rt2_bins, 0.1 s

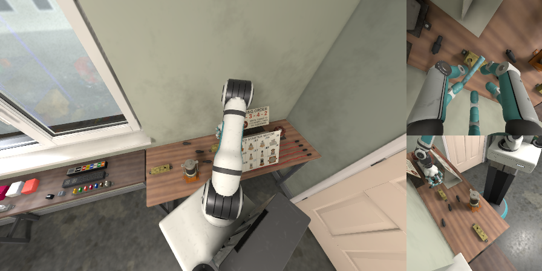R 426 -428 185, 3 8 -100, 70 71 8, 50, tips 0 -33 147, 32 -10 146, 19 27 146, -19 27 147, -31 -10 147. Base. Camera 1 133 1008, 49 -42 -77, -65 -76 0

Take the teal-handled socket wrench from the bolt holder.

0 128 125 126 128 126 147 174 128 128 128 128 128 128 128 128 128 128 128 128 128 128 128 128 128 128
